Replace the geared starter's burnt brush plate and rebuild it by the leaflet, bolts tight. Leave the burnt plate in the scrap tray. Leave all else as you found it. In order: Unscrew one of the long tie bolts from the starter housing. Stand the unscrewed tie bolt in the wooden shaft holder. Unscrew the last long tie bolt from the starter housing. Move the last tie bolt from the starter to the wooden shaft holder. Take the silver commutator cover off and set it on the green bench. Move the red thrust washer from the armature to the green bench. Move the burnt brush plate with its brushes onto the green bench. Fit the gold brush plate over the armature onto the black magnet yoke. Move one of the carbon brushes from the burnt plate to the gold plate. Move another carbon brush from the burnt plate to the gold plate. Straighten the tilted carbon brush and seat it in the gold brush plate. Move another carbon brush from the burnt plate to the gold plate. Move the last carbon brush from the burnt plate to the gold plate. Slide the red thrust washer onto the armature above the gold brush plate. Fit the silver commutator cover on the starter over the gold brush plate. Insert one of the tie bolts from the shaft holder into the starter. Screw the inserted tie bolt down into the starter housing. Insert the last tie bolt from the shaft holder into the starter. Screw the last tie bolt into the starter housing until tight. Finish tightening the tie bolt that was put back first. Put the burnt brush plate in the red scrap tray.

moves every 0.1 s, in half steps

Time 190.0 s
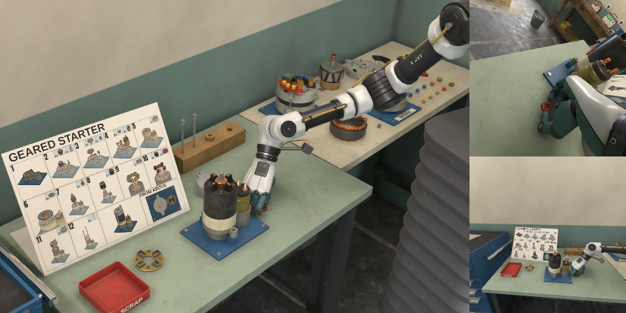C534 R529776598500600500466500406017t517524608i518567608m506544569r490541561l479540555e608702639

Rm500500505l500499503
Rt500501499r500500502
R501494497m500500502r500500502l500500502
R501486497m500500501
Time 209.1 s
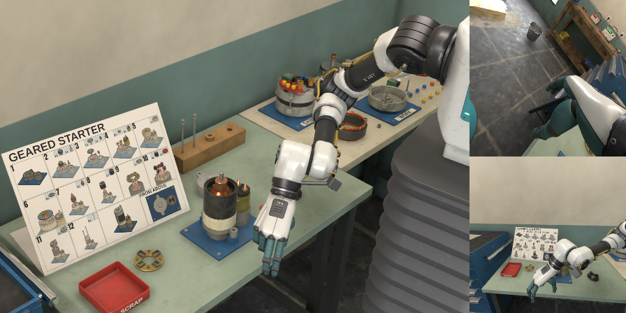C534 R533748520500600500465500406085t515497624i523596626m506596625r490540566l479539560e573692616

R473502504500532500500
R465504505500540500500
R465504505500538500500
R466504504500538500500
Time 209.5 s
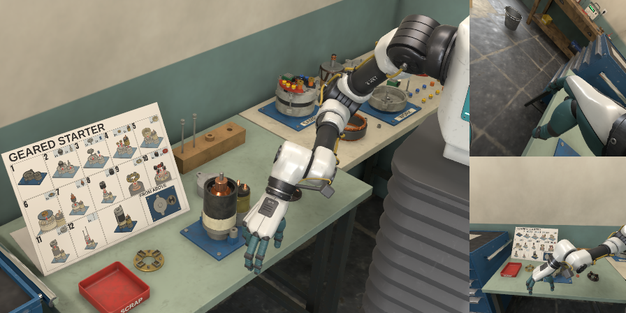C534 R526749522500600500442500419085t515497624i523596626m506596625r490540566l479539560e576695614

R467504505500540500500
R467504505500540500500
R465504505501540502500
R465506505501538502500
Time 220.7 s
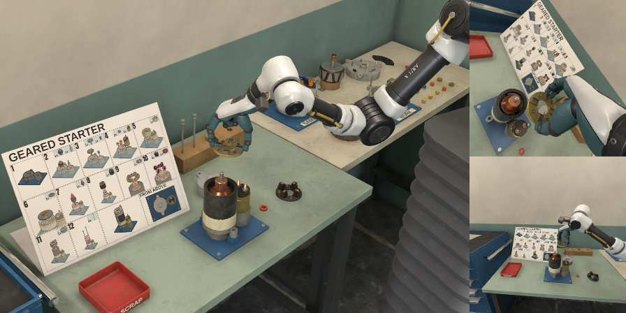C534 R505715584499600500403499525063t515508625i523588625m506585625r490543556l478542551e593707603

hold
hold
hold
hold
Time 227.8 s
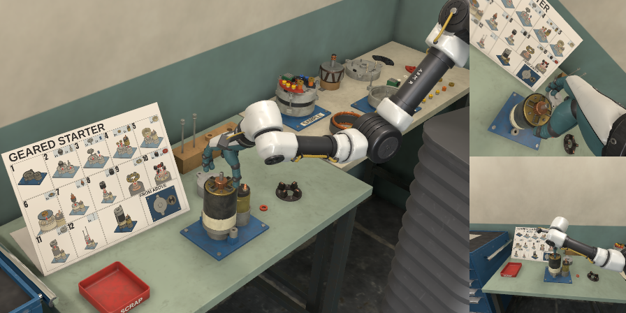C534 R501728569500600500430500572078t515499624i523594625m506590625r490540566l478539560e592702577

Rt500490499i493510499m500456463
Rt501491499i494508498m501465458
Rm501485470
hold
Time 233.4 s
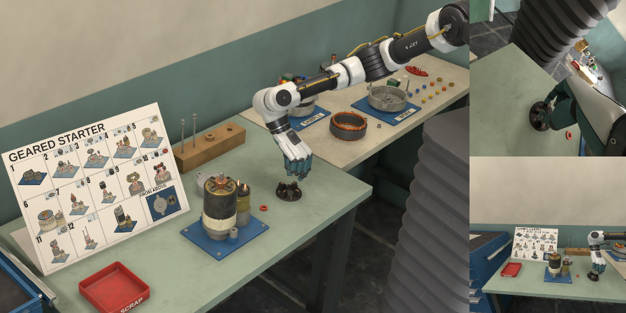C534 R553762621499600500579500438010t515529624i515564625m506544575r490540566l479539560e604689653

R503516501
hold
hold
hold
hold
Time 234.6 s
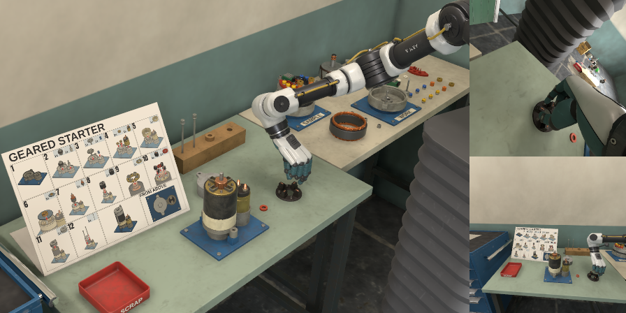C534 R553766621500600500580500440010t515529624i515564625m506544575r490540566l479539560e604692650

R498516497502492499500
R499514496500494500500
R501510497
hold
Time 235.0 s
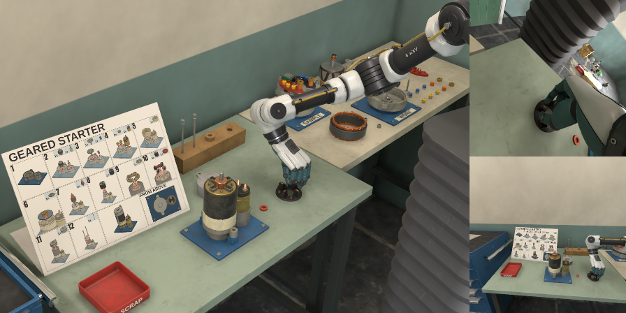C534 R552769621500600500582500443010t515529624i515564625m506544575r490540566l479539560e603696645

R500500500
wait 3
Rt500504500i500495500
hold
Rt500505500i500495500
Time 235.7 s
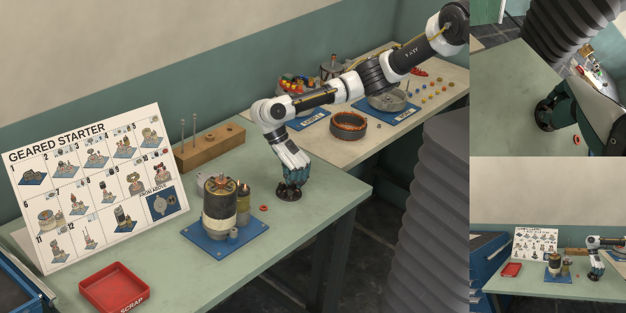C534 R552769621500600500582500443005t515532624i515561626m506544575r490540566l479539560e603696645

Rt500504500i501494500
Rt500504500i501495500
Rt500504500
Rt500502499i500496498m500500499r500500499
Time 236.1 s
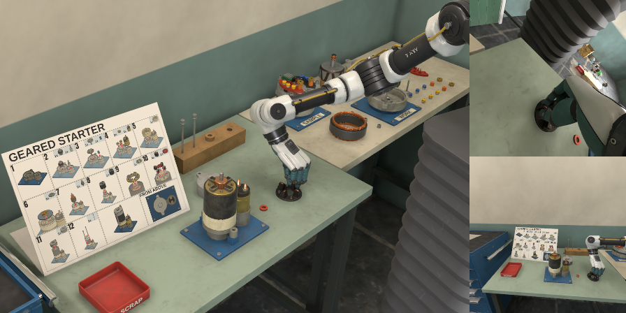C534 R552769621500600500582500443001t515535625i516557626m506544575r490540566l479539560e603696645

Rt500504498i500495498m500500497r500500498l500500498
Rr500500497
Rt501506499i501495499m500500497r500500497l500500497
Rm500500497r500500497
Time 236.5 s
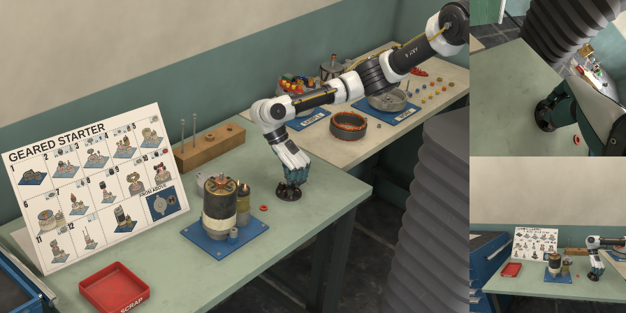C534 R552769621500600500582500443000t515535624i516557626m506544572r490540564l479539557e603696645

hold
Rt501505499m500500497r500501498l500501498
hold
hold
R502486499
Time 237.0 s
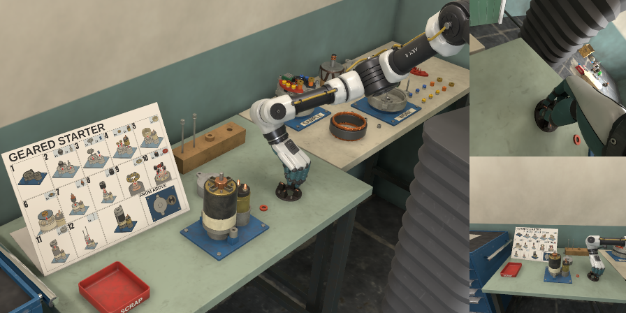C534 R552769621500600500582500443000t515535625i516557626m506544568r491541561l479540555e603696645

R501472497
R497466495501510502500
R493468490500520500500
R485462486502530499500
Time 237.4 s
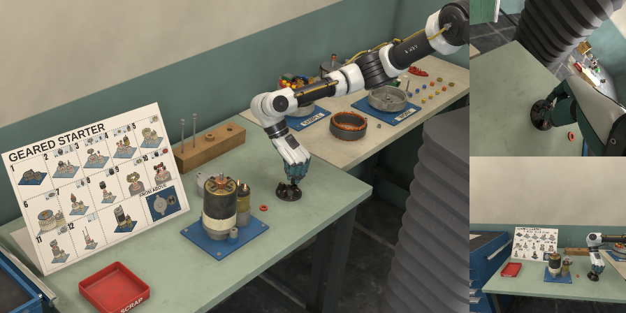C534 R552764620500600500578500438000t515535625i516557626m506544568r491541561l479540555e603692650

R475452478500534500500
R468442471500536500500
R465434466500538500500
R463428460500538500500
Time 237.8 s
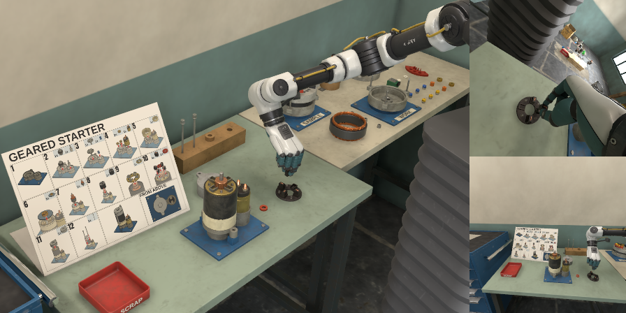C534 R545753615500600501561501420000t515535625i516557626m506544568r491541561l479540555e600684655

R463426460498538501500
R462422458498538501500
R463422457500538500500
R464424454500536500500
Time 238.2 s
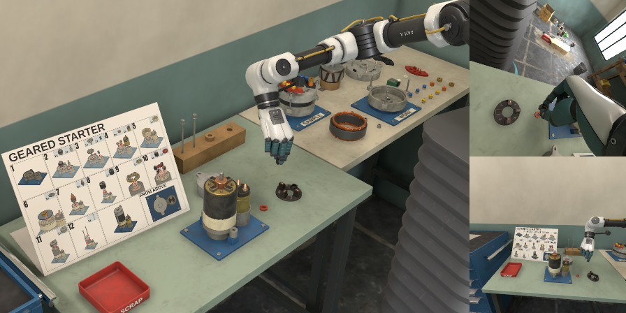C534 R538738607500600501537501407000t515535625i516557626m506544568r491541561l479540555e596675660

R467428455498536501500
R465430453498538501500
R464436452500538500500
R465444449500538500500
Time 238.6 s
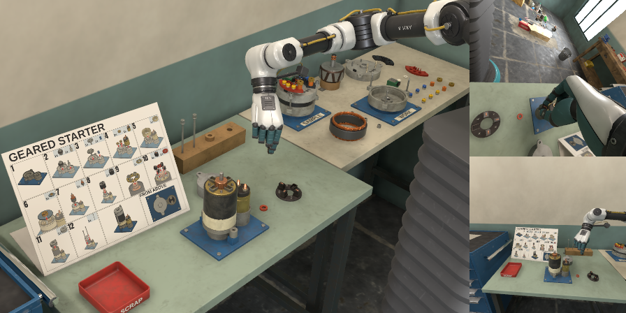C534 R530725598500600501512501401000t515535625i516557626m506544568r491541561l479540555e593670660

R465452449500538500500
R465460446498538501500
R464468444498538501500
R464478444500538500500
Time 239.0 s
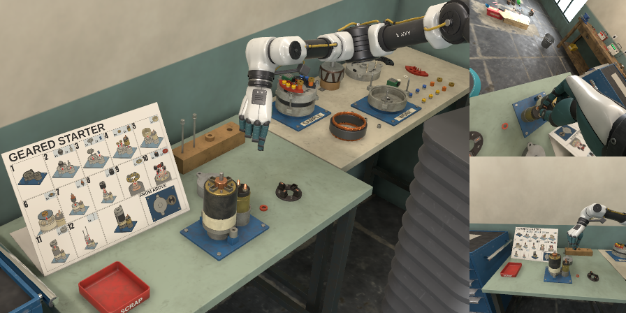C534 R523717587500600500485500401000t515535625i516557626m506544568r491541561l479540555e591679653

R461486444500538500500
R460494445501538502500
R459500443501538502500
R460510445501538502500
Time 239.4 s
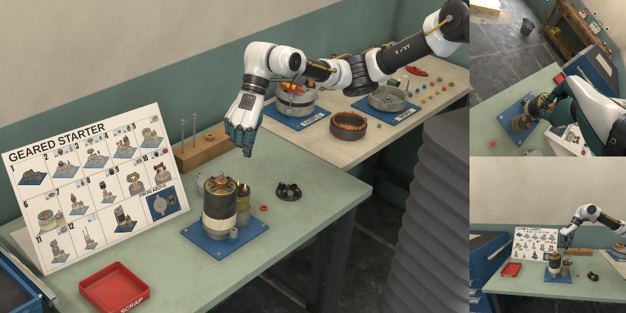C534 R514715576500600500459500409000t515535625i516557626m506544568r491541561l479540555e588693634

R461516447501536502500
R464524452501536502500
R469530458501534502500
R479536473501528502500
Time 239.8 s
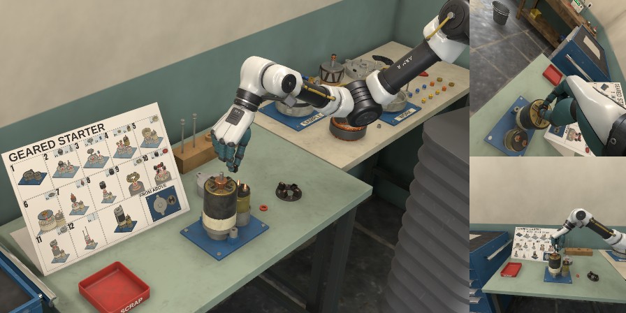C534 R507720566500600500437500422000t515535625i516557626m506544568r491541561l479540555e588702614

R488534486501520502500
R497532495500512500500
R502524499
R504512499
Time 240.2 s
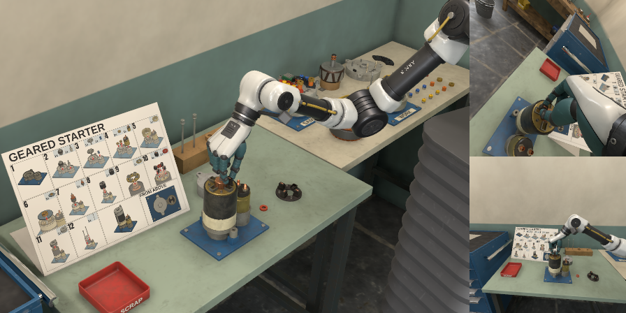C534 R505727565501600500430500429000t515535625i516557626m506544568r491541561l479540555e591704609

R503502501501500502500
hold
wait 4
R504496499
hold
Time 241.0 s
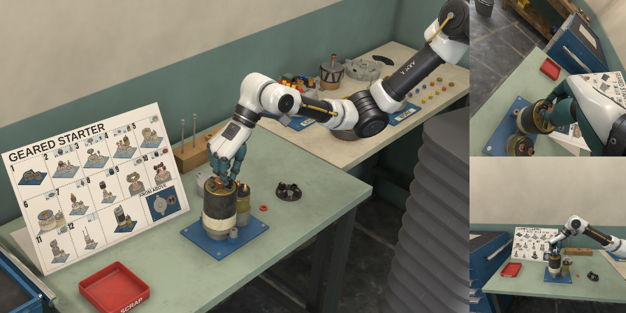C534 R505728565500600500430500429000t515535625i516557626m506544568r491541561l479540555e591705609

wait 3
R503498501
R501500502500498500500
R501502502
R503502501
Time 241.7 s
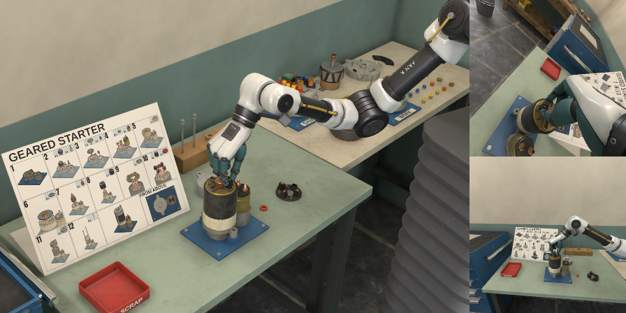C534 R505729565500600500431500428000t515535625i516557626m506544568r491541561l479540555e591705609

R504504499
R503504498
R503502498
R503504498
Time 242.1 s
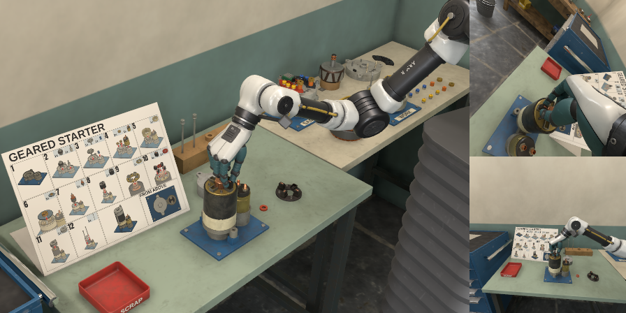C534 R505730565500600500431500428000t515535625i516557626m506544568r491541561l479540555e592705609

R503508498
R504508499
hold
hold
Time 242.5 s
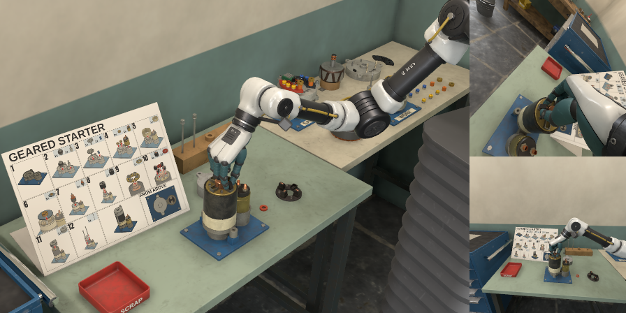C534 R505731565500600500431500428000t515535625i516557626m506544568r491541561l479540555e592705609

hold
Rt501503499i500497499
R502500499t501500500i500499500
Rt500498500i500502500
Rt500495500i500504500
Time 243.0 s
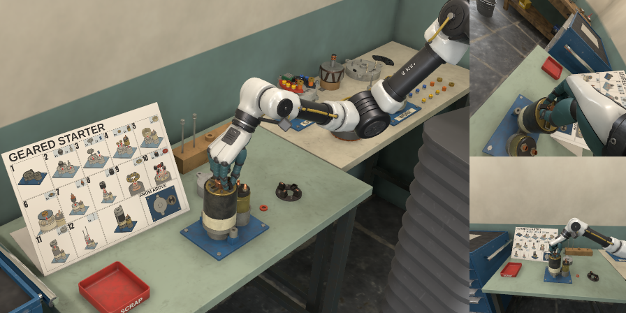C534 R505731565500600500431500428001t515534625i516557626m506544568r491541561l479540555e592705609

Rt500492500i499509499m500500502r500500501l500500501
Rt500495500r500500502l500499502
Rt500498500i499504500m500500502l500499504
Rm500500502r500500502
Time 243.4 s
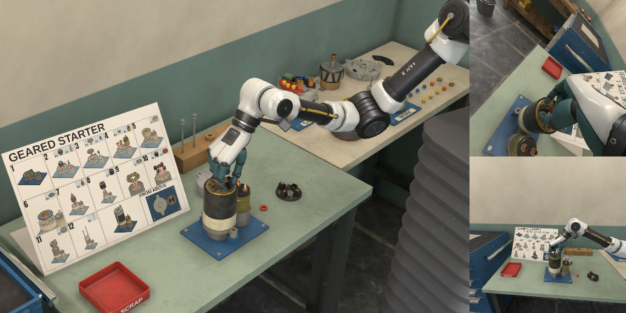C534 R505732565500600500431500428010t515530624i515564625m506544570r491540562l478539557e592705609

R503492498m500500502r500500502
R502488499m500500502
R503480501498498501500m500500502r499500502
R504474502498494501500m500500502l500500501
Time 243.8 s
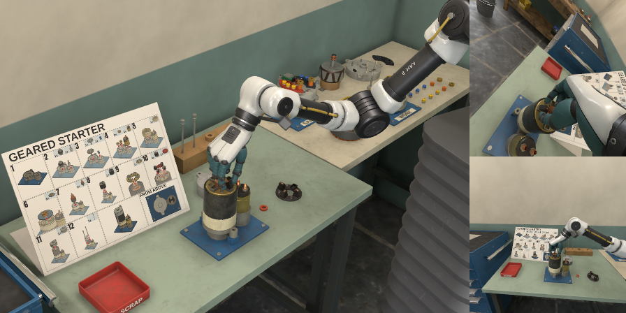C534 R505730565500600500431500428010t515529625i515565626m506544572r490540565l478539559e592705610

R512472506500486500500
R522476514500476500500r500500501
R533480526500468500500m500500501
R539484536500466500500l501500500
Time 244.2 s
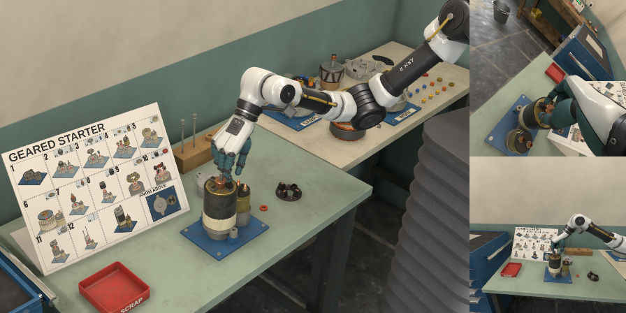C534 R509726568500600500443500418010t515529625i515565626m507544574r490540566l478539560e591702617

R546484542500464500500
R549488544500462500500
R549492544500462500500
R548498545499462498500
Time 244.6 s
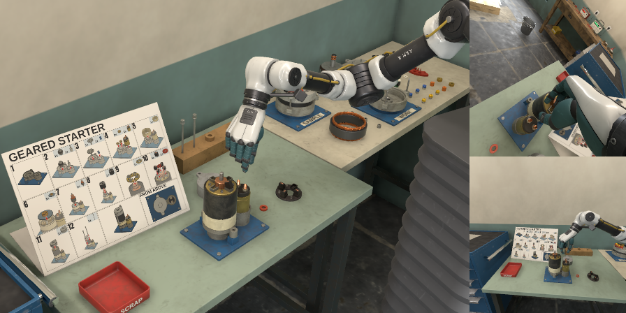C534 R518724577499600500466500406010t515529625i515565626m507544574r490540566l479539560e592695636

R544504543499464498500
R541508542499464498500
R539514539500464500500
R537520540500462500500
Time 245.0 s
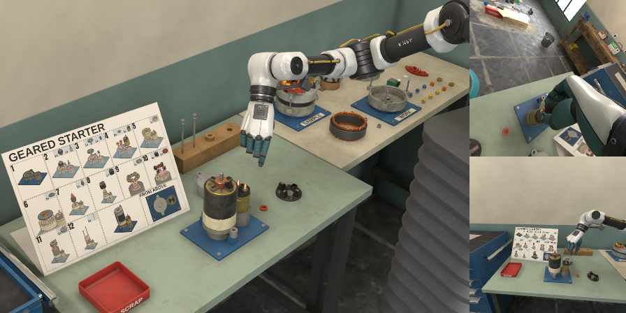C534 R526726586500600500491500400010t515529625i515565626m507544574r490540566l479539560e594685650

R536526538500462500500
R532530536500464500500
R530536533502464499500
R528540534502462499500
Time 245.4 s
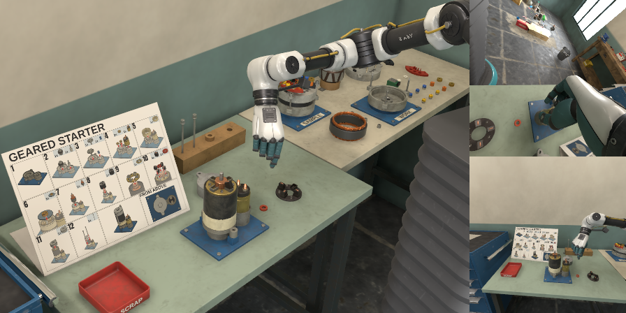C534 R533732594499600500517500401010t515529625i515565626m507544574r490540566l479539560e595681655

R527544532500462500500
R527548532500462500500
R526550531502464499500
R523552530502464499500
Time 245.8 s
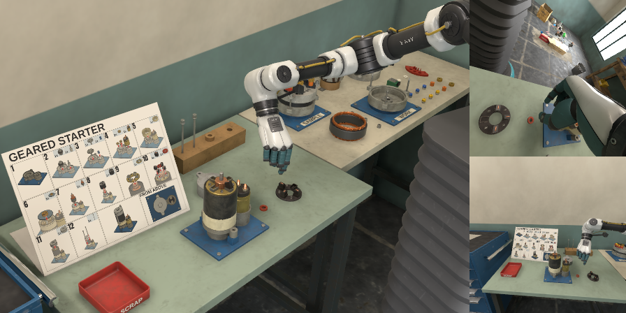C534 R538743601500600500542500409010t515529625i515565626m507544574r490540566l479539560e597685652

R523552530500462500500
R523556530500462500500
R521554527500464500500
R519550524501466502500
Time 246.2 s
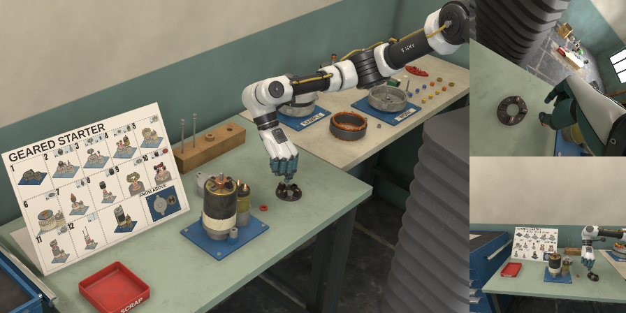C534 R542754607500600499564499423010t515529625i515565626m507544574r490540566l479539560e598692646

R516542520503466501500
R516534516503468501500
R511526509500476500500
R505522504500488500500
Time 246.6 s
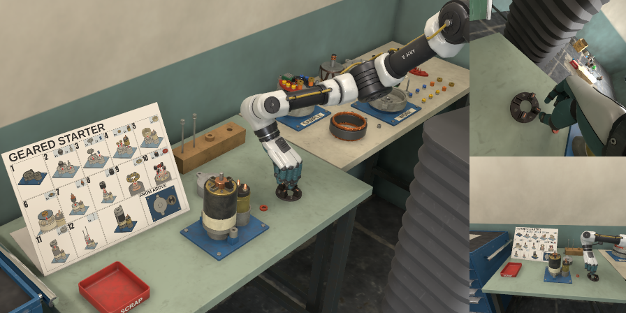C534 R545762611500600499579500439010t515529625i515565626m507544574r490540566l479539560e598697639

R502516499
hold
hold
hold
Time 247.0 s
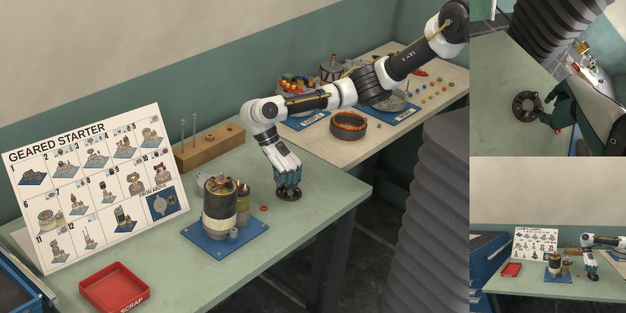C534 R545765611500600499580500440010t515529625i515565626m507544574r490540566l479539560e598698637

R502506499503500501500
R500514500
R502516499
R500512500
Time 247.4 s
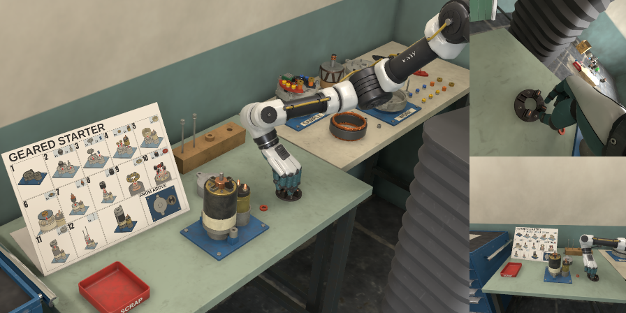C534 R545768611500600501580500440010t515529625i515565626m507544574r490540566l479539560e598700635

R502510499
R502506499
hold
hold
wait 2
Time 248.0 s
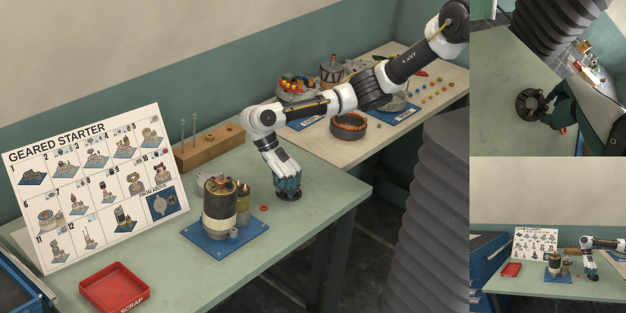C534 R545769611500600500580500440010t515529625i515565626m507544574r490540566l479539560e598700634

Rt500506500i501493500
hold
Rt500506500i501493500
Rt500505500i501493500
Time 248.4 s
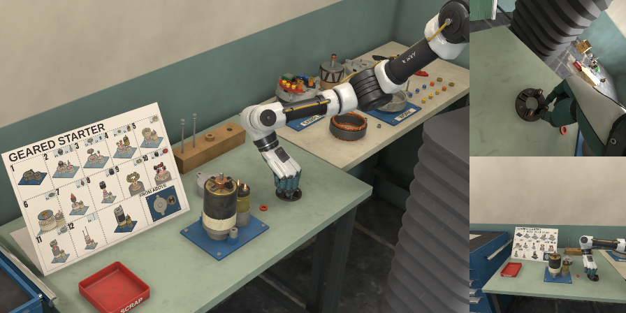C534 R545769611500600501580500440001t515535625i516558626m507544574r490540566l479539560e598700634

Rt500505500
Rt500503499i500495498
Rt501505498i501494497m500500498r500500498l500500498
Rm500500497r500500497
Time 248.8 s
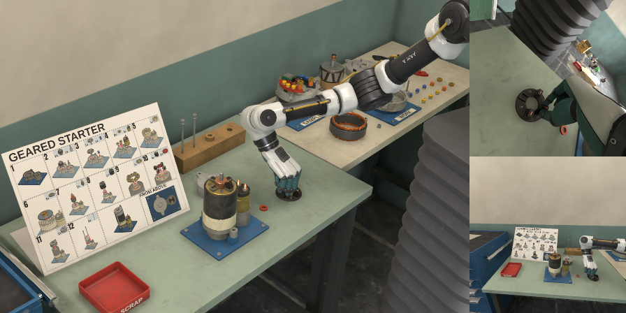C534 R545769611500600501580500440000t515535625i516556626m507544573r490540565l479539559e598700634

Ri501495498m500500497l500500497
Rt500504499m500500497r500500497
hold
Rm500500497r500501498l500501498
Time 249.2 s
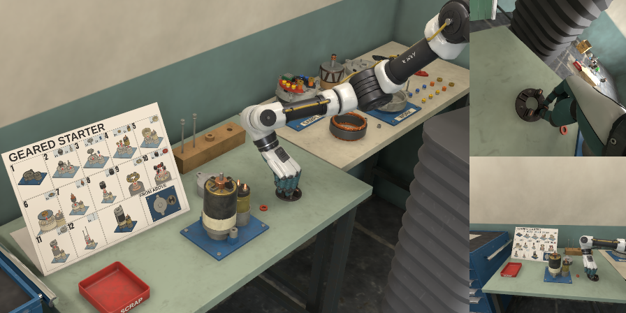C534 R545769611500600501580500440000t515535625i516556626m507544570r490540562l478539556e598700634

hold
hold
R501484497
R501472497
R499468498500510500500
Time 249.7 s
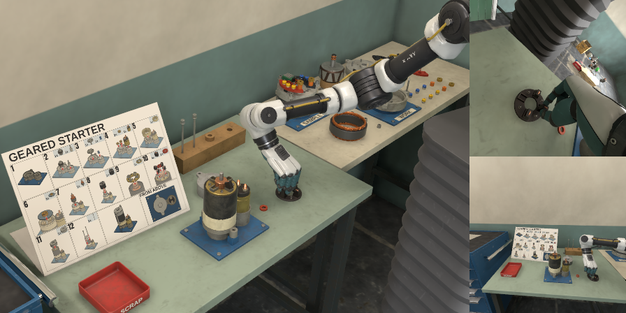C534 R545767611500600501580501440000t515535625i516556626m507544568r490541561l478540555e598699635

R495470496500522500500
R487466492500532500500
R480458485500538500500
R475450481500540500500
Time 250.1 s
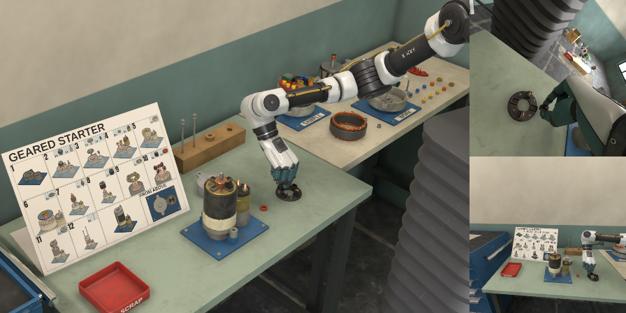C534 R542760610500600501567501425000t515535625i516556626m507544568r490541561l478540555e598695642

R469444480500538500500
R465436478500538500500
R463432474498538501500
R462430473498540501500
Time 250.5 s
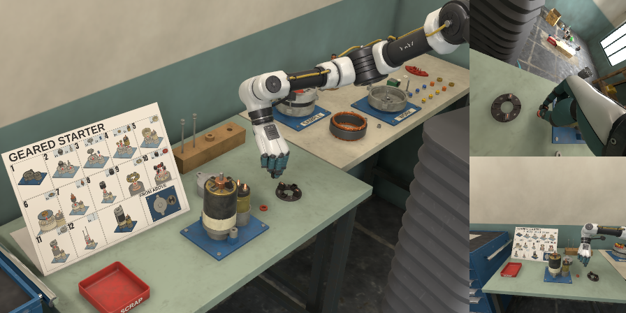C534 R535749605500600501544501410000t515535625i516556626m507544568r490541561l478540555e596688648

R460432474500540500500
R459432472500538500500
R458434468500538500500
R456436465499538503500
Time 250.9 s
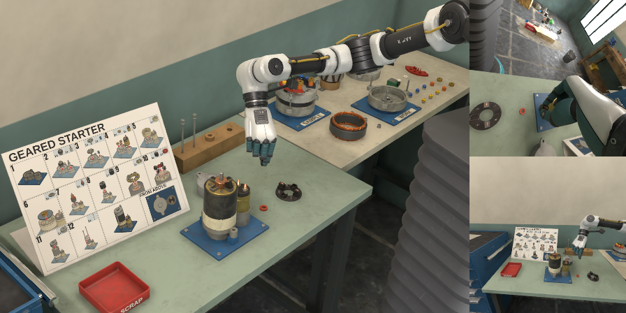C534 R527735600500600501518501402000t515535625i516556626m507544568r490541561l478540555e593683651

R455444463499540503500
R455450463500540500500
R453458460500538500500
R452466458500538500500
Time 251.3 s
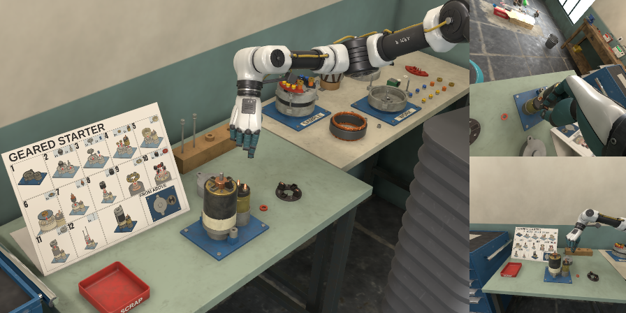C534 R517725592500600501491501400000t515535625i516556626m507544568r490541561l478540555e589684647

R451474456500538500500
R452482455501540502500t501505499i500496499
R451488454501540502500
R451494454499538503500
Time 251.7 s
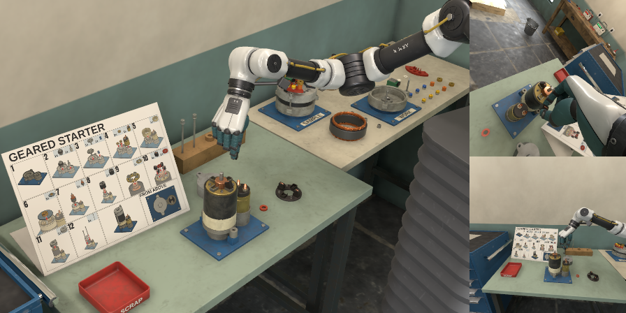C534 R507722584500600501464501407000t515535625i516557626m507544568r490541561l478540555e586691633

R452498455499538503500
R457504459501538502500
R466506465501534502500
R476510475501528502500
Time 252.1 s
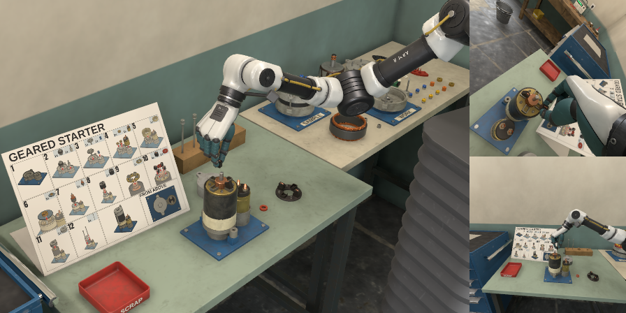C534 R498723575500600501441501419000t515536625i516557626m507544568r490541561l478540555e583696618

R485516486501524502500
R495520493
R502520499
R504512499
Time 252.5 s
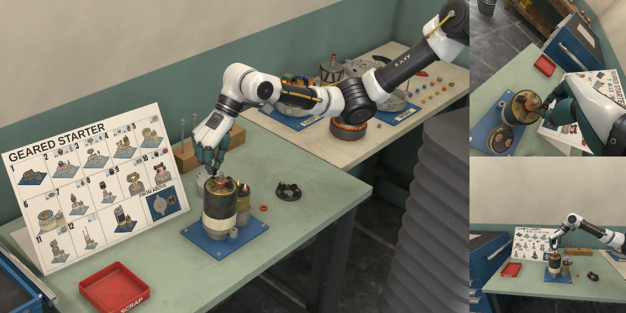C534 R495727574500600501433501426000t515536625i516557626m507544568r490541561l478540555e584698613

hold
hold
hold
R503496501500502500500
R504498499500506500500
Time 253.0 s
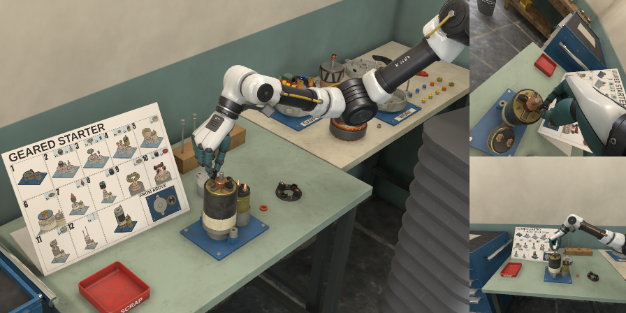C534 R495728574500600501432501426000t515536625i516557626m507544568r490541561l478540555e584699613

R504500499500506500500
R506502498500504500500
R504502499
R504504499
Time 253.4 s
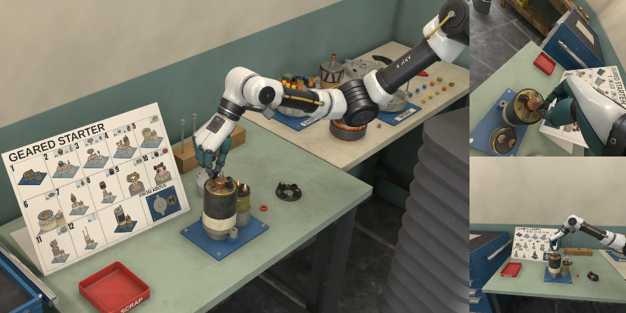C534 R496729574500600501430501428000t515536625i516557626m507544568r490541561l478540555e585700613

R502504499
R502504499
R502504499
R503506501
